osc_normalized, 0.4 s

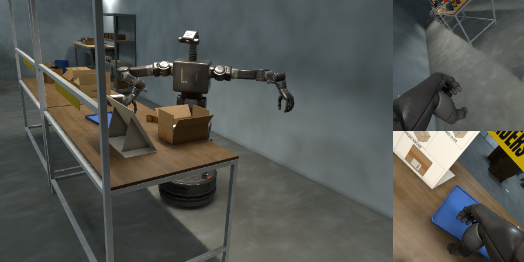R 416 -367 854, -7 5 -100, 80 -59 -9, 60, tips 15 9 125, 21 85 126, 4 84 126, -13 85 121, -28 87 109. L 407 693 980, -6 -5 -100, -76 -64 7, 40, tips 15 -19 124, 21 -74 126, 4 -75 125, -13 -75 121, -27 -77 109. Base. Camera 2499 445 1491, -93 -15 -32, -17 98 5

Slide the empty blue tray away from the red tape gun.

[0.162, -0.047, -0.175, -0.001, 0.000, -0.014, 0.22, 0.002, 0.080, 0.000, 0.000, -0.079, 0.000, 0.000, -0.064, 0.000, 0.000, -0.062, -0.001, 0.000, -0.065, 0.000, 0.002, 0.001, -0.002, 0.000, 0.000, 0.000, 0.16, 0.000, 0.000, 0.000, 0.000, 0.000, 0.000, 0.000, 0.000, 0.000, 0.000, 0.000, 0.000, 0.000, 0.000, 0.000, 0.000, 0.000, 0.000]
